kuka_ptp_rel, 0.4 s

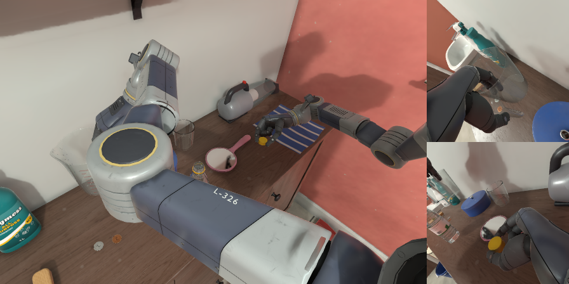R joints 60 40 -57 45 106 -82 -31, 494 -260 84, -24 88 -42, 96 26 0, 14, tips 16 25 124, 15 64 126, 7 45 62, -10 43 56, -22 41 51. L joints 6 87 -91 43 53 -99 108, 656 169 229, 0 0 -100, -30 -95 0, 42, tips 14 -19 124, 24 -75 126, 7 -76 126, -10 -43 56, -22 -42 50. Torso joints 649. Camera 192 341 696, 47 -53 -70, -70 -71 7

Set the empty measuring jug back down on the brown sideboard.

R: PTP_REL {A1 0.40, A2 0.04, A3 -0.10, A4 0.94, A5 -0.14, A6 -0.06, A7 0.81}
R: GRIP(0.5)
L: PTP_REL {A1 6.24, A2 -1.24, A3 -2.33, A4 -1.29, A5 -0.28, A6 7.47, A7 -6.31}
L: GRIP(26.8)
SET_torso({t1 -4.2})
